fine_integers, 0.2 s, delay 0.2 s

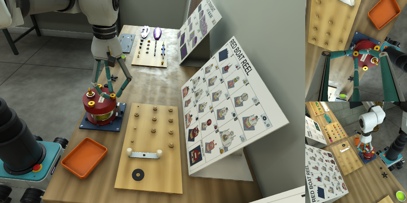R 513 -4 118, 0 0 -100, -99 11 0, 24, tips 0 -20 199, 15 9 199, -15 9 199. Base. Camera 662 -470 530, -2 73 -68, 99 8 6
51266,-379,11808,-20921,23400,7,2376,0,-1955,19887,1502,898,19889,-1520,926,19939,0,0,0

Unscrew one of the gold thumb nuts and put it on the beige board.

51329,-386,11902,-5582,30910,21,2556,0,-1882,19911,1677,983,19880,-1732,959,19941,-7,6,1
